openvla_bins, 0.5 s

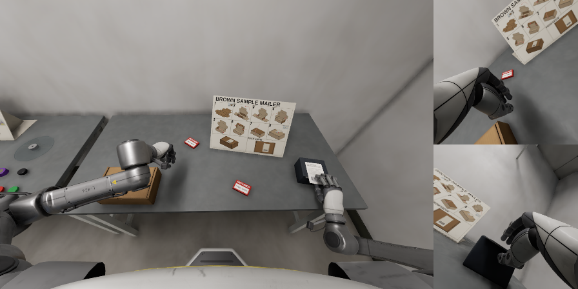R 459 168 697, 14 -36 92, 8 -92 -38, 29, tips 15 28 134, 25 74 135, 6 73 136, -11 74 131. L -205 81 673, 0 64 77, -21 75 -63, 8, tips 17 -39 134, 25 -63 136, 6 -63 135, -11 -64 131. Base. Head 0 50. Camera 721, 0 -64 -77

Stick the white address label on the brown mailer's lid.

128 128 128 128 128 128 45 129 133 128 127 124 128 128 123 128 128 125 128 128 128 128 128 128 128 21 128 128 128 128 128 128 128 128 128 128 128 128 128 128 128 128 128
